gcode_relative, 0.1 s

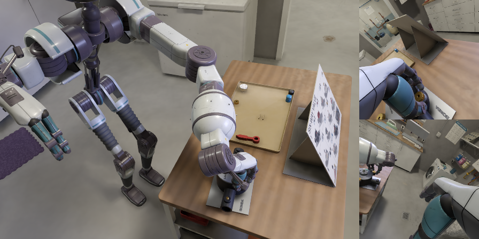R 496 -456 1293, 0 0 -100, 100 0 0, 119, tips 21 -14 152, 30 130 154, 6 130 155. L 861 -65 921, 0 -2 -100, -7 -100 2, 30, tips 21 -32 153, 34 -83 154, 10 -83 154. Base. Camera 1124 -569 1795, -52 49 -69, 76 64 -12

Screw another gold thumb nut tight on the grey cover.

G4 P0
